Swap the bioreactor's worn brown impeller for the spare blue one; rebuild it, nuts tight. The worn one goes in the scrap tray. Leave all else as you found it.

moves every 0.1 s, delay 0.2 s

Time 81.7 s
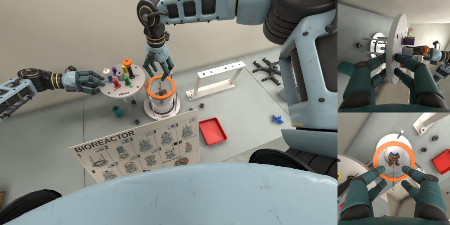C561 R488595352500600500590500457033t519476631i519524631m481524631r481476631e553522313 L422605348591534525532406509006t519507629i519485630m481485631r481507630e379564260

R502518499500547500500t500504500i500496500m500495500r500504500
R502523499500553500500i500496500r500504500
R502526499500552501500t500504499i500494499m500494499r500505499
R502532498500538501500t500512495i500482493m500482492r500518493e490509503
R502539498t500504499i500495499m500494498r500505499
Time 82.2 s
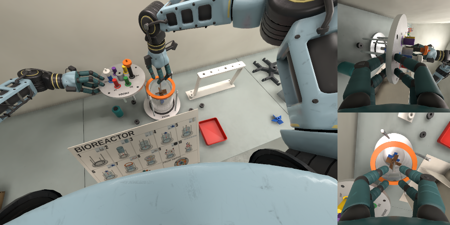C561 R488602352500600500552500414019t519483631i519518631m481517631r481482630e551523314 L422605348591534525532406509006t519507629i519485630m481485631r481507630e379564260

R502543498t500497502i500503502m500504502r500497502e493523507
R502544499501503500500t500493503r500492504e495530509
R502538499
R502530499m500503501
R502523498i500501500
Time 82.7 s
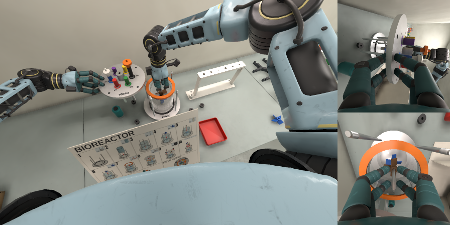C561 R488618352500600500535500406016t519483631i519516631m481516631r481484631e548531316 L422605348591534525532406509006t519507629i519485630m481485631r481507630e379564260

R501519498
R501513498
hold
hold
hold
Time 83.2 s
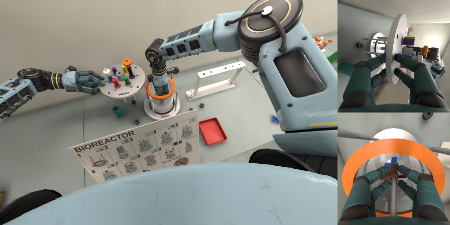C561 R488625352500600500535500406018t519483631i519517631m481517631r481483631e547535317 L422605348591534525532406509006t519507629i519485630m481485631r481507630e379564260

hold
Rt500505500i500495500m500494500r500506500
hold
Rt500505500i500495500m500494500
Rt500505500i500495500m500494500r500506500
Rt500503499i500496498m500495498r500505498
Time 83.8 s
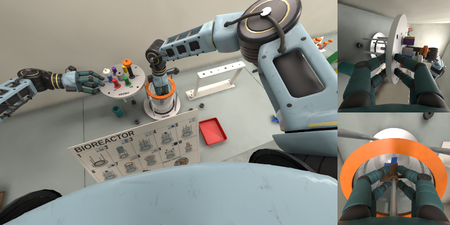C561 R488626352500600500535500406010t519487631i519513631m481512632r481487632e547535317 L422605348591534525532406509006t519507629i519485630m481485631r481507630e379564260

R502499499t500508496i500487494m500487493r500514493 Li500540470m500542467r500469479
Rt500512493i500480489m500479488r500521488
Rt500514493i500479489m500478488r500522489
Rr500520490
R501499499500501500500i500481491r500519490
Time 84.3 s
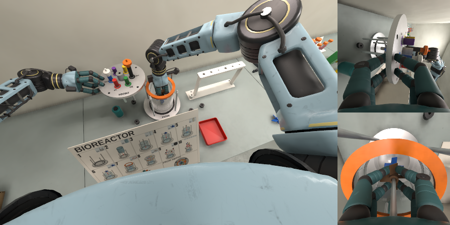C561 R488626352500600500535500406004t519490630i519510630m481510631r481491630e547535317 L422605348591534525532406509006t519507629i519485630m481485631r481507630e379564260

hold
hold
hold
R502491498
R502483498
R502472498
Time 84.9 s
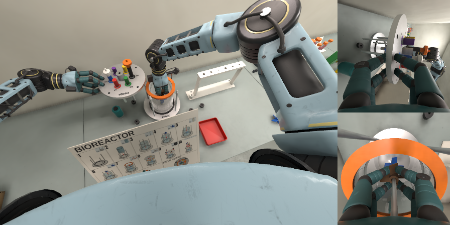C561 R488625352500600500534500406004t519490630i519510630m481510631r481491630e547535317 L422605348591534525532406509006t519507629i519485630m481485631r481507630e379564260

R502464498
R502454498
R502445498
R502438498
R506436495
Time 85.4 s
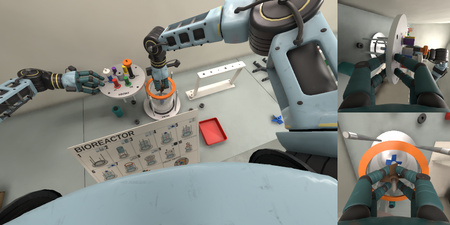C561 R488611352500600501534500406004t519490630i519510630m481510631r481491630e550528315 L422605348591534525532406509006t519507629i519485630m481485631r481507630e379564260

R524450484
R544469471e546472485
R560486461e560475481
R568497455
R570507452
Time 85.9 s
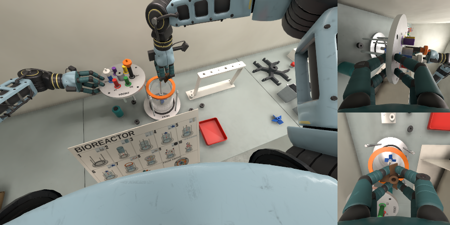C561 R498594346500600501534501406004t519490630i519510630m481510631r481491630e564516310 L422605348591534525532406509006t519507629i519485630m481485631r481507630e379564260

R569517452e573514479
R567527454e574534481
R564536456e572549480
R561544459e567558476
R558550461e559563471
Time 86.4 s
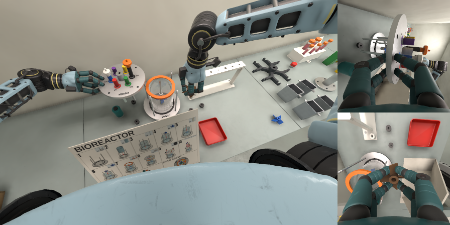C561 R523600329500600501534501406004t519490630i519510630m481510631r481491630e592521301 L422605348591534525532406509006t519507629i519485630m481485631r481507630e379564261

R555555462m500478488r500519491e553562464
R553557463e545557458 Lt500479488r500469481
R552558464e539550451 Le501500502
R549556466e531539449
R538549474e520527462
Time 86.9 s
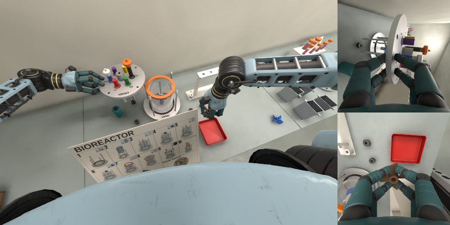C561 R544621315499600500534501406004t519490630i519510630m481510631r481491630e613545287 L422605348591534525532406509006t519507629i519485630m481485631r481507630e379564261

R525539482e509517479
R513525491
hold
hold
R501501498
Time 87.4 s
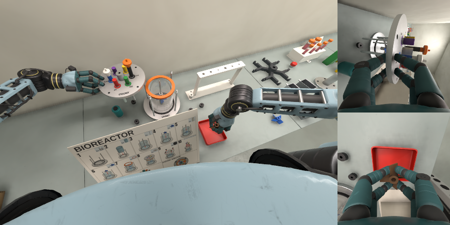C561 R554636308500600500534500406004t519490630i519510630m481510631r481491630e618552277 L422605348591534525532406509006t519507629i519485630m481485631r481507630e379564261

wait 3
Ri500482492
hold
hold
R500500499
hold
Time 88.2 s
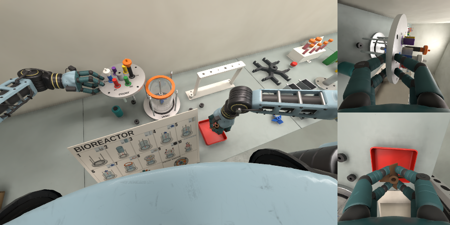C561 R554636308500600500534500406004t519490630i519510630m481510631r481491630e618552277 L422605348591534525532406509006t519507629i519485630m481485631r481507630e379564261

hold
R500499499
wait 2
R501511499
R501524499
R501537499
R501542499e489513518
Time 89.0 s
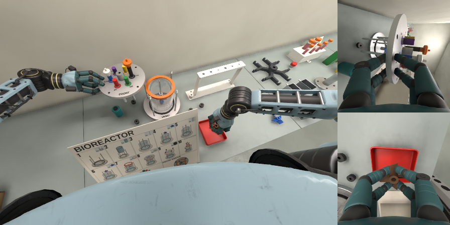C561 R554639309500600500534500406004t519490630i519510630m481510631r481491630e618552279 L422605348591534525532406509006t519507629i519485630m481485631r481507630e379564261

R501537499e491514514
R500528498e493512510
R500517498e495507507
hold
hold
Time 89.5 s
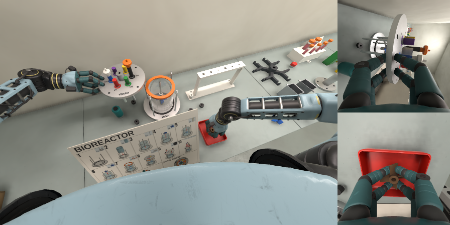C561 R554652308500600500534500406004t519490630i519510630m481510631r481491630e615557284 L422605348591534525532406509006t519507629i519485630m481485631r481507630e379564261

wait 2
Rt500510495i500487494m500483491r500514493
Rt500503498i500495498m500494497r500505498
Rt500499500i500501500m500501500r500499500
Rt500497500i500503500m500503500r500497500
Rt500497500i500504500m500503500r500496500
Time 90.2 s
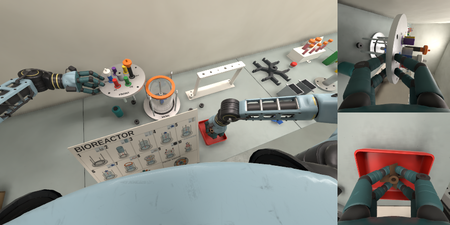C561 R554653308500600500534500406006t519489630i519510630m481511631r481490630e614557284 L422605348591534525532406509006t519507629i519485630m481485631r481507630e379564261

R501498499
R501490499
R502481499m500502500r500498500
R506471500t500499501i500502501m500502500r500498501
R515466502500499500500t500498501i500502501m500502500r500498501
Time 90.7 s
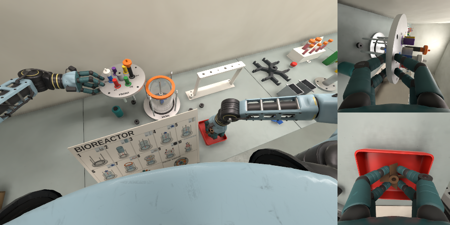C561 R554652308500600500534500406013t519485630i519514630m481514631r481486630e615556283 L422605348591534525532406509006t519507629i519485630m481485631r481507630e379564261

R535471505500498500500i500502501m500502500r500498501
R556480510500497500500
R572489512500496500500i500501500 Lm500542466r500468479
R581493514500496500500i500501500r500499500
R584494514500496500500e507497453
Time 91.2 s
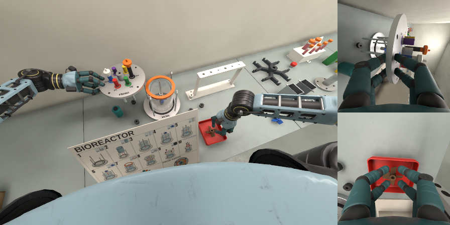C561 R565641311500600500536500407016t519484631i519516631m481517631r481484631e622553267 L422605348591533525532406509006t519507629i519485630m481485631r481507630e379564261

R584494514500496499500e504499462
R584495514500496499500e502501471
R584495514500496499500e501501481
R584495514500496499500e500501490
R584495514500496499500
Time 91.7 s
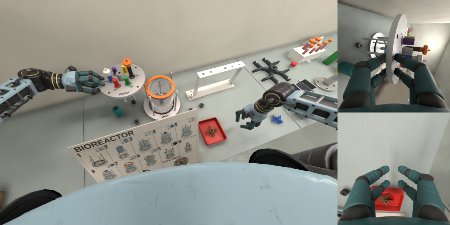C561 R597639317500600500541500409017t519483631i519517631m481517631r481483631e624552252 L422605349591534525532406509006t519507629i519485630m481485631r481507630e379564261

R584494515501495499500
R584494515501495499500
R583494515501496499500
R579495514501496499500
R563500512
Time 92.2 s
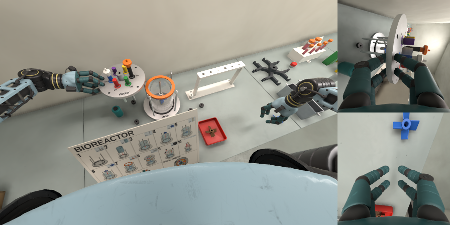C561 R630637323499600500546500411017t519483631i519517631m481517631r481483631e623552253 L422605349591534525532406509006t519507629i519485630m481485631r481507630e379564261

R544505508
R525506505500498498500
hold
hold
hold
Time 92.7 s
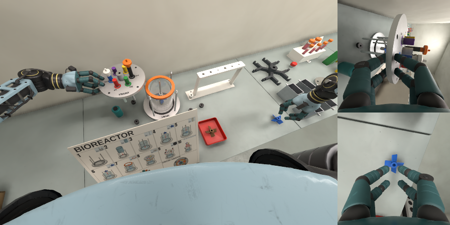C561 R650638326499600500549500413017t519483631i519517631m481517631r481483631e622552262 L422605348591534525532406509006t519507629i519485630m481485631r481507630e379564261

hold
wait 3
R499500498
hold
hold
hold
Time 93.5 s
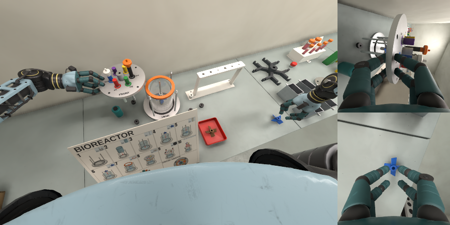C561 R650639327500600500550500413017t519483631i519517631m481517631r481483631e622552262 L422605348591534525532406509006t519507629i519485630m481485631r481507630e379564261

R499506499
R498514499
R497524498
R497531498
R498530499
R500526499
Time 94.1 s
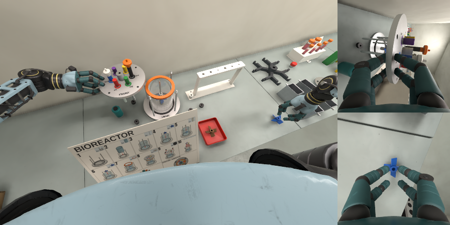C561 R650644327500600500550500413017t519483631i519517631m481517631r481483631e622553265 L422605348591534525532406509006t519507629i519485630m481485631r481507630e379564261

R500520499
R500515499
R500510498
hold
hold
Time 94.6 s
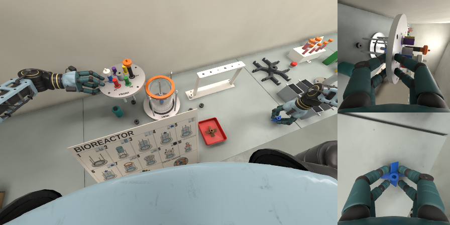C561 R650653327500600500550500413017t519483631i519517631m481517631r481483631e620554271 L422605348591534525532406509006t519507629i519485630m481485631r481507630e379564261

hold
hold
R499499499501501500500t500505500i500496500m500495500r500505500
hold
Rt500505500i500496500m500495500r500505500
R500499499500500501500t500505500i500495500m500495500r500505500
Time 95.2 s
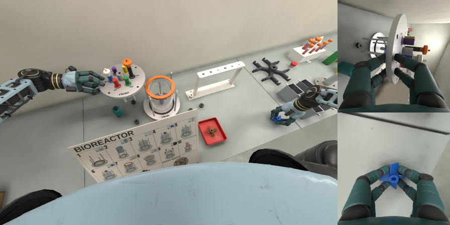C561 R649654326500600500549500413012t519487631i519515631m481514631r481486631e620554271 L422605348591534525532406509006t519507629i519485630m481485631r481507630e379564261

Rt500503500m500499500r500501500 Lt500480489i500540469
Rt500505498i500492497m500492497r500508497
R500499499500500500500t500510495i500485493m500484492r500517492
Rt500514492i500478488m500477487r500523487
R499499499m500478488r500521489
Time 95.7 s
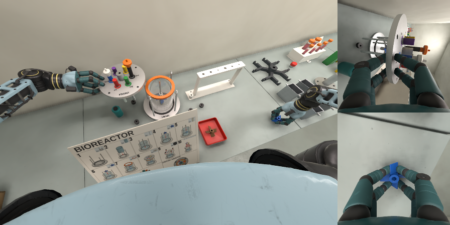C561 R650654327500600500549500413005t519490631i519512631m481512631r481489631e620555271 L422605348591534525532406509006t519507630i519485630m481485631r481507630e379564261

Ri500481490m500479489
Rt500512494r500518491
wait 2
R500491499
R498483499
R490475500
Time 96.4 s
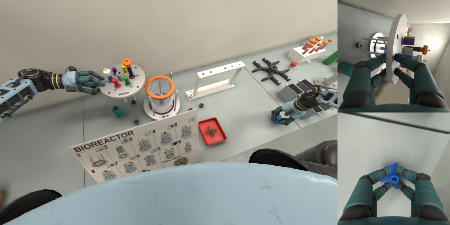C561 R649654327500600500549500413003t519491630i519510630m481511630r481491630e620554271 L422605348591534525532406509006t519507630i519485630m481485631r481507630e379564261

R478471501
R459469505
R442470508
R430471510
R424471511
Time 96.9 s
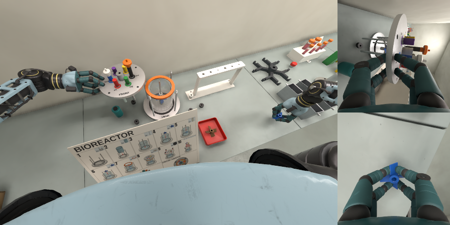C561 R641644328500600500549500413003t519491630i519510630m481511630r481491630e622552262 L422605348591534525532406509006t519507630i519485630m481485631r481507630e378564261

R422471511
R421472510
R421473510
R421473510
R421473510
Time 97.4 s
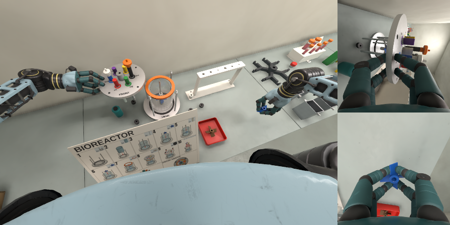C561 R613633333501600501549500413003t519491630i519510630m481511630r481491630e623551262 L422605348591534525532406509006t519507630i519485630m481485631r481507630e379564261

R421473510
R421473510
R421473510e484496545 Le500498501
R421472510e479493549
R422472510m500478488e474490552
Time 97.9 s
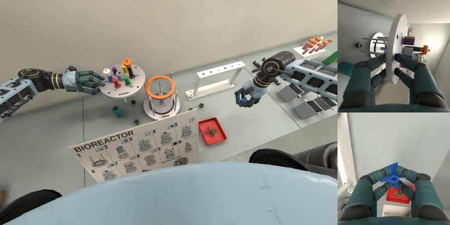C561 R582623337500600500549500413003t519491630i519510630m481511630r481491630e619551274 L422605348591534525532406509006t519507630i519485630m481485631r481507630e379564261

R423472510e469490553
R423473510e463488553
R423473510
R422472510
R422472510
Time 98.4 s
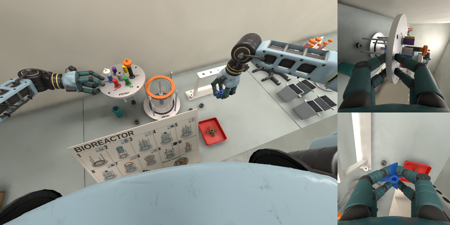C561 R552612342500600500549500413003t519491630i519510630m481511630r481491630e608546294 L422605348591534525532406509006t519507630i519485630m481485631r481507630e379564261

R422472510
R422473509
R422473510
R422472510
R423474510
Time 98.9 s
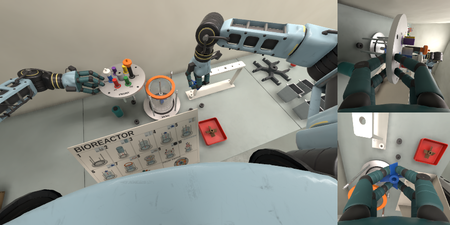C561 R521602347501600500549499413003t519491630i519510630m481511630r481491630e586542311 L422605348591534525532406509006t519507630i519485630m481485631r481507630e379564261

R425480509
R431490508
R451504505
R473516503e470506503
R491516501
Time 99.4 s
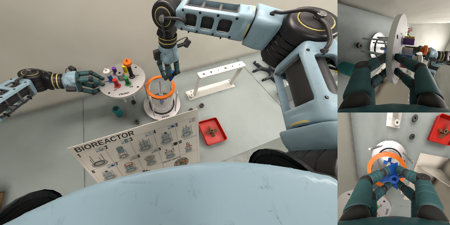C561 R492594351501600499549499413003t519491630i519510630m481511630r481491630e559540318 L422605348591533525532406509006t519507630i519485630m481485631r481507630e379564261

R499511500
hold
hold
hold
L501498498499500502500
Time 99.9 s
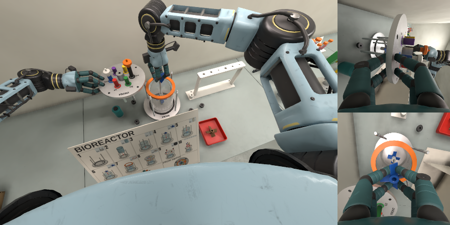C561 R487599352500600500549500413003t519491630i519510630m481511630r481491630e557541318 L422605348591533525532406509006t519507630i519485630m481485631r481507630e379564261

hold
hold
Rr500517492 L501498499500500501500
hold
hold
hold
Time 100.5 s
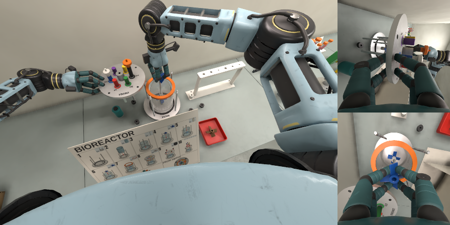C561 R487599352500600500549500413003t519491630i519510630m481511630r481491630e557541318 L422605348591534525533406510006t519507630i519485630m481485631r481507630e379564261

hold
R503499499
R504499499
hold
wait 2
Rm500477487
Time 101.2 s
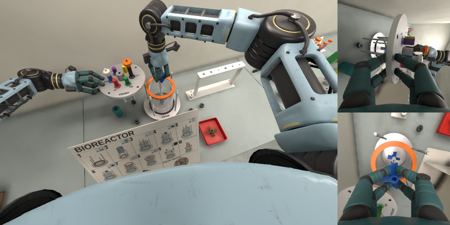C561 R488599352500600500549500413003t519491630i519510630m481511630r481491630e557541318 L422605348591534525532406510006t519507630i519485630m481485631r481507630e379564261

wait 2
R502502498
R502506498
R502509498
R501510499
R501510499
R501510499
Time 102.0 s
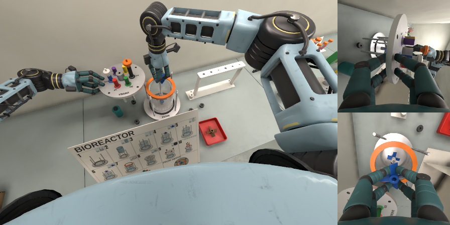C561 R488601352500600500549500413003t519491630i519510630m481511630r481491630e558542318 L422605348591534525532406510006t519507630i519485630m481485631r481507630e379564261

R502513499
R502514498 Lt500480490m500542465
R502512498
hold
hold
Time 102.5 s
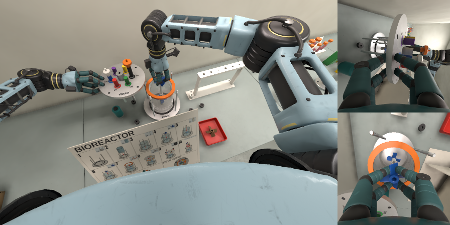C561 R488606352500600500549500413003t519491630i519510630m481511630r481491630e557544319 L422605348591534525532406510006t519507630i519485630m481485631r481507630e379564261

hold
hold
R502507499
R502516499
R501527499
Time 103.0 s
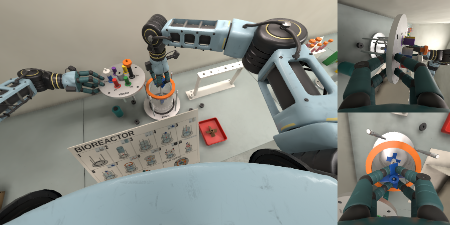C561 R488608352500600500549500413003t519491630i519510630m481511630r481491630e557545319 L422605348591534525532406510006t519507630i519485630m481485631r481507630e379564261

R501533499
R501534499
R501532498
R502525499
R502519498
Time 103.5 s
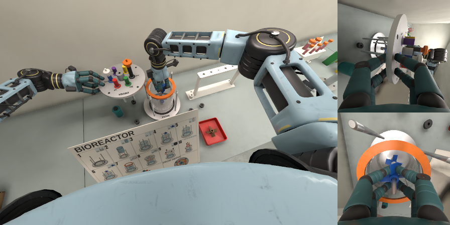C561 R488619352500600500549500413003t519491630i519510630m481511630r481491630e556550319 L422605348591534525532406510006t519507630i519485630m481485631r481507630e379564261

R502513498
R501509498
R501505499
hold
hold
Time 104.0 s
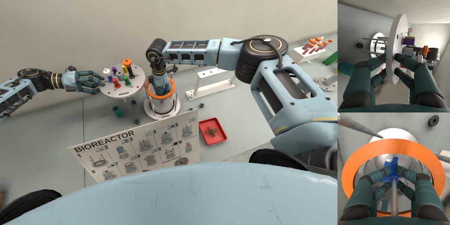C561 R488625352500600500549500413003t519491630i519510630m481511630r481491630e556553319 L422605348591534525532406510006t519507630i519485630m481485631r481507630e379564261

hold
Rt500509496i500486493m500482490r500513494
R502499499500501500500t500503499i500495498m500494497r500504498
Rt500499500i500501500m500501500r500499500
R502499499500500500500t500497500i500503500m500503500r500497500
Rt500496500i500504500m500504500r500496500
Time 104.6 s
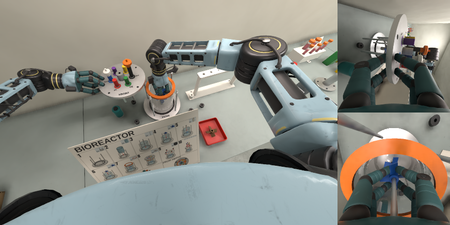C561 R488626352500600500548500413006t519489631i519511630m481512631r481490630e556553319 L422605348591534525532406510006t519507630i519485630m481485631r481507630e379564261

R501497498
R501491498
R501483498t500498500r500498500
R502470499t500498500i500501501m500501500r500498501
R502459499i500501501r500498501
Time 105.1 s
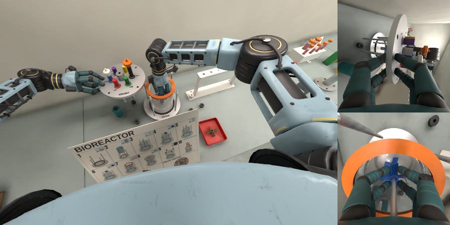C561 R488624352500600500549500413014t519485631i519515630m481515631r481486630e556552319 L422605348591534525532406510006t519507630i519485630m481485631r481507630e379564261

R502447499i500502501r500498501
R501440498t500499500m500501500
R501443498
R501453498
R502470498
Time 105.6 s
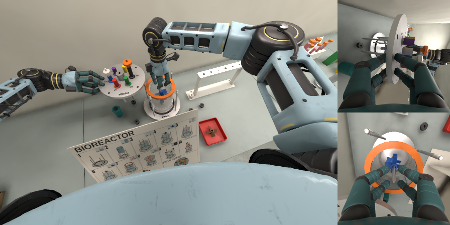C561 R488605352500600500549500413017t519483631i519517631m481516631r481484631e558544319 L422605348591534525532406509006t519507630i519485630m481485631r481507630e379564261

R502484499
hold
hold
hold
hold
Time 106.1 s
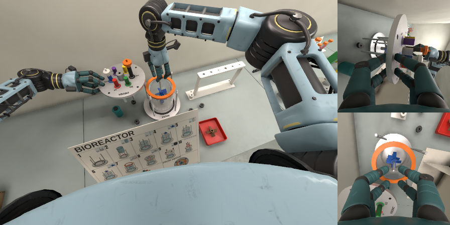C561 R488597352500600500549500413018t519483631i519517631m481517631r481484631e558541318 L422605348591534525532406510006t519507630i519485630m481485631r481507630e379564261

R499499500505492503500t500492500i500508500m500508500r500491500
R496500503509483506500
R492500506515471512500
R489501508519461518500
R488501511520455523500r500499500e538514496
R487501512519451527500e538522495 L502498498
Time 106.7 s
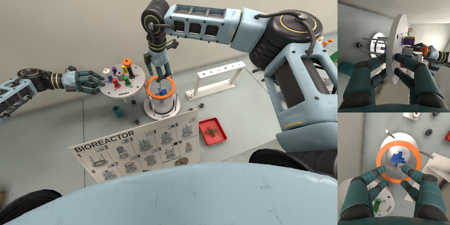C561 R485598354489599511568516428033t519475631i519524631m481524631r481475631e563542318 L422605348591534525532406509006t519507630i519485630m481485631r481507630e379564261

R487501513515450530500e533531494
R486501514512450532500e524538494
R487502515507450534500
R487505515504452534500
R486508513501460529500
